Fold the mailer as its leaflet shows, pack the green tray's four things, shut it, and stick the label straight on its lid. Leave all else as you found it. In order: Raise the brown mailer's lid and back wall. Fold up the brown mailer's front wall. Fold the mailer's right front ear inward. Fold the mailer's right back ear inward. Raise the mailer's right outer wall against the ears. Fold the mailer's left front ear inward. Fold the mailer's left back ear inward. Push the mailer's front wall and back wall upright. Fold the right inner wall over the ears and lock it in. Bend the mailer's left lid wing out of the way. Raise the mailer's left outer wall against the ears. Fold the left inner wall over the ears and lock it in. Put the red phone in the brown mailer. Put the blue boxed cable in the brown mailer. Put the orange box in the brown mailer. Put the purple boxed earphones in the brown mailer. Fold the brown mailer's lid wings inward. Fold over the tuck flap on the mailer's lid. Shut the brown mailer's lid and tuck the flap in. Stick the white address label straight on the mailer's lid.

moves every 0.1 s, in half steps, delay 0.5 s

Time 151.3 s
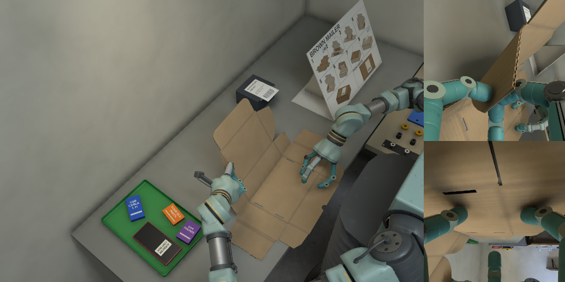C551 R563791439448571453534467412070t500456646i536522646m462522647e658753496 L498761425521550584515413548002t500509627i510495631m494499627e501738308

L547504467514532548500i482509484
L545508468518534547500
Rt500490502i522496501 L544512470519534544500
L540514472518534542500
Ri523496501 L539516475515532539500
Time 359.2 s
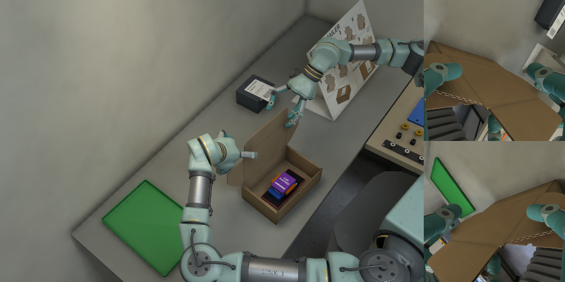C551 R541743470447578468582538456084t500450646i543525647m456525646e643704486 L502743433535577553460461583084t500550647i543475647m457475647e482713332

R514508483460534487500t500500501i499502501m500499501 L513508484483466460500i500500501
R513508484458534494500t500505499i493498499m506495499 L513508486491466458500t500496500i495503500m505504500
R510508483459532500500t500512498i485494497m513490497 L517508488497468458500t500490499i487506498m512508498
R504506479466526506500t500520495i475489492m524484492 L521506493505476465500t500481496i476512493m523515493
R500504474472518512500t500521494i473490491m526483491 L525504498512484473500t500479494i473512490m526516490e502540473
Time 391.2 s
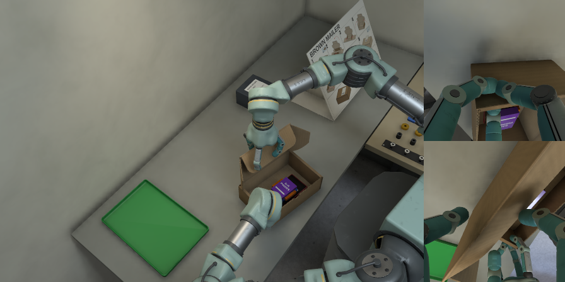C551 R521750436500600500566500425068t500457647i534522647m463522647e588685458 L521783401505593537404493529004t500508644i507501645m487491646e484729319

R507484495
R509468492t500495500i506499499m496503500
R513446490t500493500i508501499m494504500
R517428495t500496500i506500499m496502500
R532416519t500493500i509503499m493504500
R547416543i507503500
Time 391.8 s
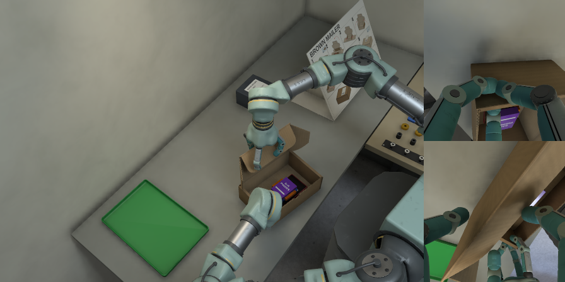C551 R521750435500600500566500425069t500458646i538522647m464521647e588685458 L521783401505593537404493529004t500508644i507501645m487491646e484729319

R545436544i503504500
Ri498502500
Ri496501500
hold
hold
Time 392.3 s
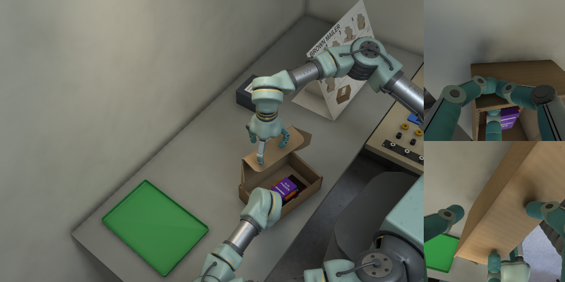C551 R524739436500600500566500425085t500451646i547524646m457525647e590679458 L521783401505593537404493529004t500508644i507501645m487491646e484729319

hold
hold
R503498501
R503498503
hold
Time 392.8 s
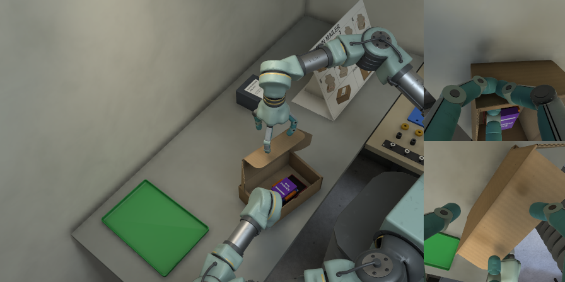C551 R529733440500600500567500425089t500448646i546527646m455526647e597674461 L521783401505593537404493529004t500508644i507501645m487491646e484729318

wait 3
R504484498 Lt500490494i484506489m516510490
R504468500 L501498497t500501500i499500500m501500500
R508458503 Lt500502500i501499500m499499500
R515458511501502502500 L498490494500502500500t500501500
R530466524496508506500 L477458486500512500500t500501499i501500499m500500499
R545474540491514510500 L450424475501524502500t500500499i499501499
R560480555487520514500 L427400470507548506500t500510501i511493500m494497499
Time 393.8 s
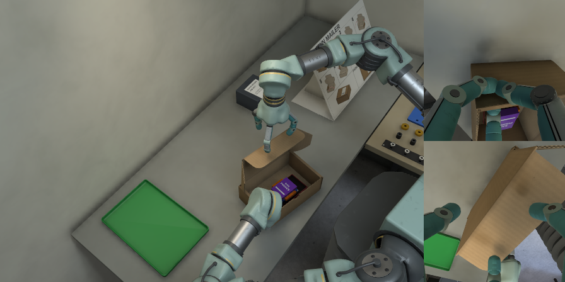C551 R529733441500600500567500425089t500448646i546527646m455526647e597674461 L521783401505593537404493529004t500508644i507501645m487491646e484729318

R570486564486524517500 L414394471515570509500t500519502i518486501m484492499
R575490568486526517500 L407398476520586511500t500527503i524482502m478489500
R575492570484526518500 L404400484523594514500t500525501i522483501m480489500
R572494567484524518500 L408406493524596516500i515489500m489494500
R568498567484524518500 L416412507526598515500t500501500i502498500m501501500
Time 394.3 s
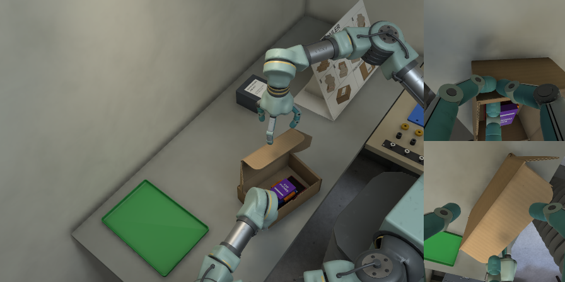C551 R532726444498600498564500423089t500448646i546527646m455526647e602670463 L518779399506593537406493533010t500511644i510500645m484489647e483726315

R560504559486524517500 L432420529526600515500t500502500i503498500m499500500
R551512552485524515500t500504500i496498500m504498500 L448426551527604517500t500502500
R538520545482520510500t500505500i495497500 L463432572527606517500t500504500
R527528538480516504500t500505500m504498500 L474436587528608519500
R514536529478512500500t500505500i496497500m504497500 L480440596529608518500
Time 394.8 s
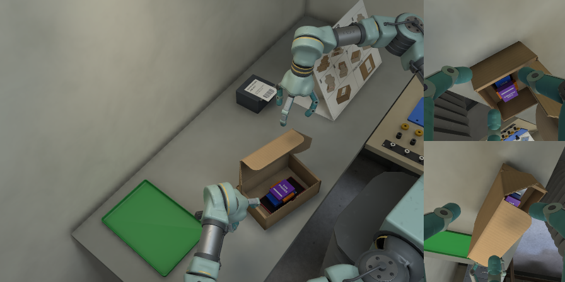C551 R545724457485598489550499414089t500448646i546527646m455526647e623675476 L500759395520589540437481575068t500542646i536480647m462478646e483713301

R505544522480512498500t500503500i496498500m504497500 L483442598529610518500
R495550515480510498500t500512498i485491497m515491497 L487452592529608518500
R491554510480510498500t500504500i495497500m505498500 L495464585527602517500
R486556508478510499500t500499500i502501500m498501500 L509492568521574513500
R485558506478510499500 L522520552512544508500
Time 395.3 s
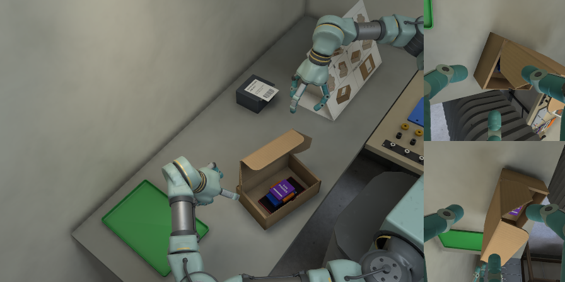C551 R554726467474595482537492408081t500452646i542524646m458525647e639683482 L489745405538586535501462593072t500544646i538478647m462478646e481706316

R485558506478510499500i504503501 L534550533
R484556504480510500500 L540566522
R488540503487508499500 L533554512
hold
R499506498
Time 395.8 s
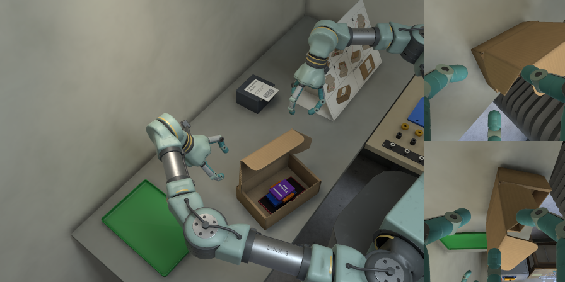C551 R553736470473592470530478407063t500459646i534520646m466520646e639692484 L487737423548585519563451561072t500544646i538478647m462478646e485696346

hold
hold
hold
hold
hold
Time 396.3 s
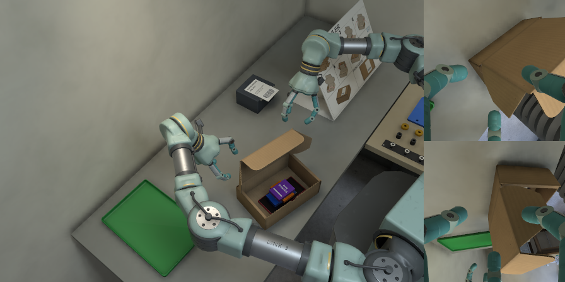C551 R550746472472587460525467409072t500456646i538523647m461522646e637700485 L493747428548586517568451554072t500544646i538478647m462478646e486701350

R498496496
hold
hold
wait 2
R500510485498504501500 L507510497
R497524473498506501500 L513524499501502497500
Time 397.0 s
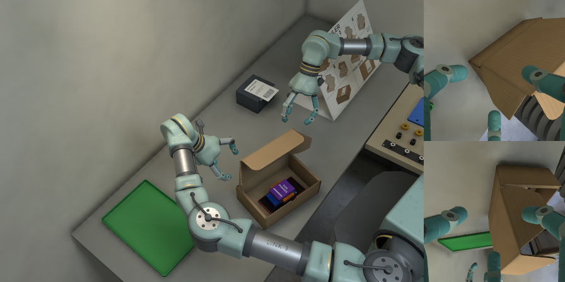C551 R550747471472587460524466409072t500456646i538523647m461522646e637700485 L493747428548586517568451554072t500544646i538478647m462478646e486702350

R494536461496510502500 L517536499
R495538458496514502500 L519538498502500495500
R501530462488528503500 L520530491500484489500
R509518466480540504500 L521518482498466481500
R511508469478544505500 L525508483498462481500
R506504467480538504500 L528502488497470484500
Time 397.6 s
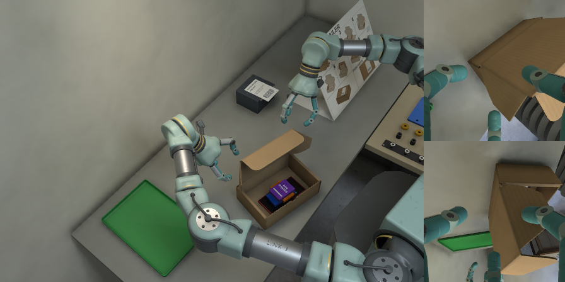C551 R549748470471587460523466409072t500456646i538523647m461522646e637701485 L494748428549586517568451554072t500544646i538478647m462478646e486703350

R495500467486526502500 L532498499497484493500
R485500469491516499500 L534498507497494497500
R474498470497502497500 L537498517497506503500
R470496469503492497500 L538496519498514505500
R477498471508484499500 L534498509501520508500
